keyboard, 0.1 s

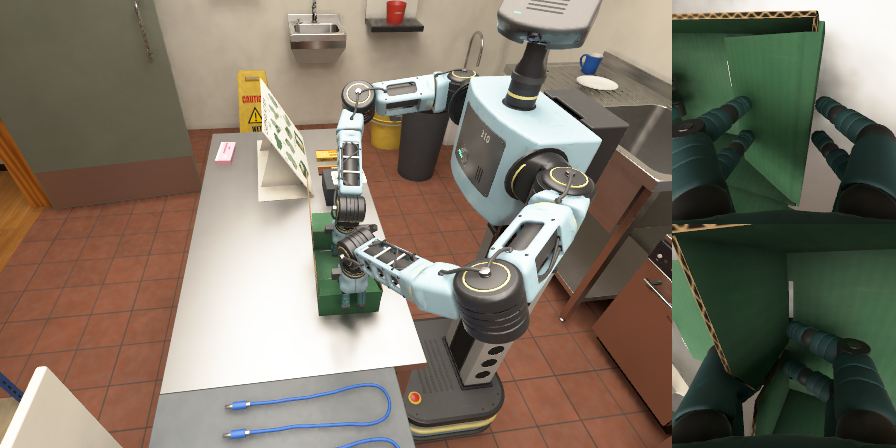R 28 815 824, -10 93 35, 8 36 -93, 0, tips 19 -6 130, 19 9 129, -19 6 125, -19 -8 126. L 51 773 617, -3 97 26, 11 26 -96, 56, tips 19 35 131, 19 -36 131, -19 -37 132, -19 36 131. Base. Camera 834, 2 66 75, 100 -2 0

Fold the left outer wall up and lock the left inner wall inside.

L> x1
